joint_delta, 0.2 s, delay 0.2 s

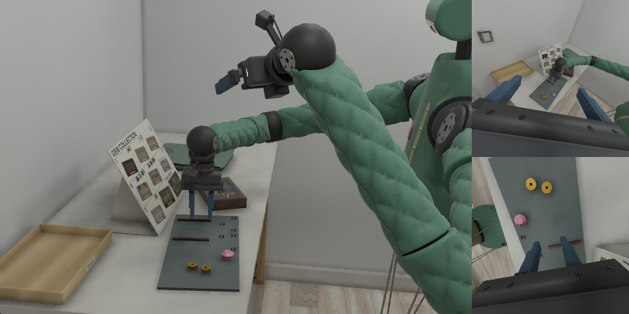R joints 70 22 -76 100 -106 95 -22, 729 81 123, -1 8 -100, 99 12 0, 39. L joints 20 69 26 120 -62 78 -16, 572 468 567, 50 -76 -41, -83 -56 2, 110. Torso joints 683. Base. Camera 477 1511 758, 10 -95 -30, -99 -12 3

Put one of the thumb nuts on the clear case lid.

R522399456417491501375500 L501501499501500499501500 B500500500
